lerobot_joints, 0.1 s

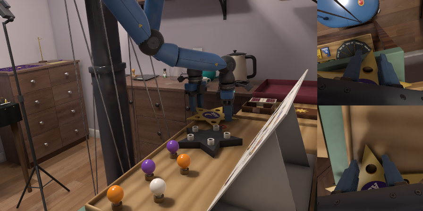R joints -49 26 50 3 -71 -148, 408 175 28, 2 10 -99, 28 -96 -9, 48. L joints -12 -29 112 -1 -82 -8, 246 184 40, 2 1 -100, 34 94 1, 34. Torso joints 830. Base. Camera 821 -860 417, -58 76 -29, 81 59 -7
{"right_j1.pos": -48.7, "right_j2.pos": 25.7, "right_j3.pos": 50.2, "right_j4.pos": 3.2, "right_j5.pos": -70.8, "right_j6.pos": -148.3, "right_grip.pos": 51, "left_j1.pos": -11.7, "left_j2.pos": -29.2, "left_j3.pos": 112.1, "left_j4.pos": -0.6, "left_j5.pos": -82.1, "left_j6.pos": -8.1, "left_grip.pos": 36, "t1.pos": 830.5, "forward.pos": 0.0, "left.pos": 0.0, "turn_left.pos": 0.0}

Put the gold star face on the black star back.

{"right_j1.pos": -48.4, "right_j2.pos": 24.2, "right_j3.pos": 55.0, "right_j4.pos": 2.9, "right_j5.pos": -74.4, "right_j6.pos": -146.8, "right_grip.pos": 45, "left_j1.pos": -12.1, "left_j2.pos": -29.5, "left_j3.pos": 114.6, "left_j4.pos": -0.9, "left_j5.pos": -83.7, "left_j6.pos": -9.2, "left_grip.pos": 31, "t1.pos": 830.6, "forward.pos": -0.1, "left.pos": 0.0, "turn_left.pos": 0.0}
